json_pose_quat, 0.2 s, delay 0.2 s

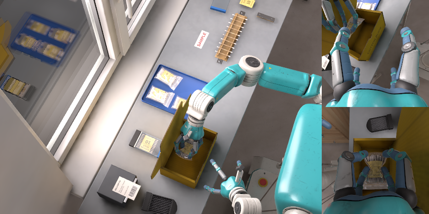R 525 131 146, 3 61 -79, 66 -61 -44, 47, tips 0 -30 123, 30 0 123, 0 31 123, -30 0 123. L 370 177 159, 50 -55 -67, -56 -80 23, 126, tips 0 73 123, 73 0 123, 0 -73 123, -73 0 123. Base. Camera 369 661 1808, 17 -36 -92, -93 -36 -3
{"right": {"position": [0.525, 0.131, 0.146], "rotation": [0.297, -0.887, -0.330, -0.128], "gripper": 0.047, "thumb": [0.000, -0.030, 0.123], "index": [0.030, 0.000, 0.123], "middle": [0.000, 0.031, 0.123], "ring": [-0.030, 0.000, 0.123]}, "left": {"position": [0.370, 0.177, 0.159], "rotation": [0.221, 0.885, -0.231, 0.340], "gripper": 0.126, "thumb": [0.000, 0.073, 0.123], "index": [0.073, 0.000, 0.123], "middle": [0.000, -0.073, 0.123], "ring": [-0.073, 0.000, 0.123]}, "base": [0.000, 0.000, 0.000]}

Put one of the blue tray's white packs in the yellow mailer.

{"right": {"position": [0.527, 0.131, 0.087], "rotation": [0.297, -0.886, -0.334, -0.126], "index": [0.031, 0.000, 0.123], "middle": [0.000, 0.030, 0.123], "ring": [-0.028, 0.000, 0.123]}}
